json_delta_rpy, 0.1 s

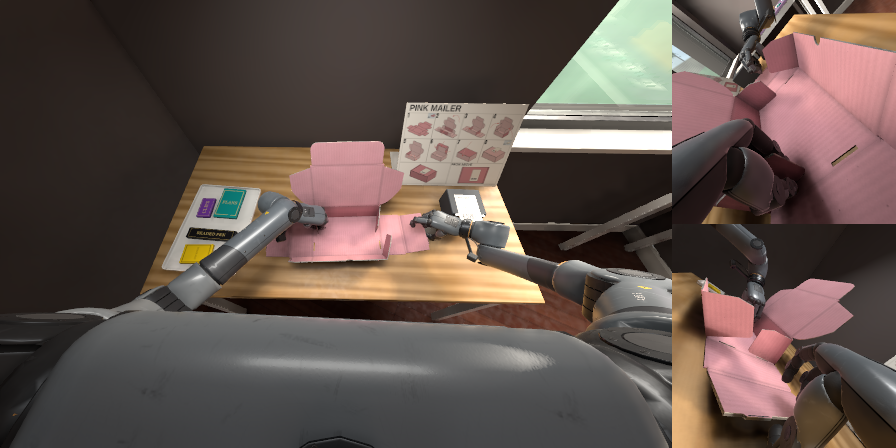R 497 -281 822, 19 45 -87, 43 76 49, 32, tips 17 13 110, 27 80 112, 6 44 75, -13 40 67. L 495 90 820, 20 1 -98, -17 98 -2, 0, tips 18 -39 123, 24 -53 124, 6 -52 123, -13 -50 120. Base. Head 3 61. Camera 110 3 1542, 48 2 -88, 4 -100 0

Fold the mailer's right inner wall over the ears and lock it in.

{"right": {"position": {"x": -0.3, "y": 5.9, "z": 1.3}, "rotation": {"roll": 0.2, "pitch": -0.3, "yaw": 0.0}}}
